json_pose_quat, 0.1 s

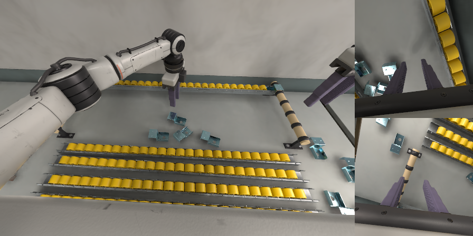R 470 -432 196, 0 2 -100, -22 97 2, 51. L 579 38 56, -1 0 -100, 96 -26 -1, 40. Base. Head 3 54. Camera 142 4 525, 58 3 -81, 5 -100 0
{"right": {"position": [0.470, -0.432, 0.196], "rotation": [0.000, -0.113, 0.994, 0.011], "gripper": 0.051}, "left": {"position": [0.579, 0.038, 0.056], "rotation": [0.001, -0.795, -0.607, 0.003], "gripper": 0.040}, "base": [0.000, 0.000, 0.000], "head": [0.050, 0.949]}

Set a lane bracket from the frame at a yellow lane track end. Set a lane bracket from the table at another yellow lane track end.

{"right": {"position": [0.474, -0.472, 0.168], "rotation": [-0.002, -0.066, 0.998, 0.005]}, "left": {"position": [0.580, 0.038, 0.056], "rotation": [0.001, -0.793, -0.609, 0.003]}, "head": [0.052, 0.949]}
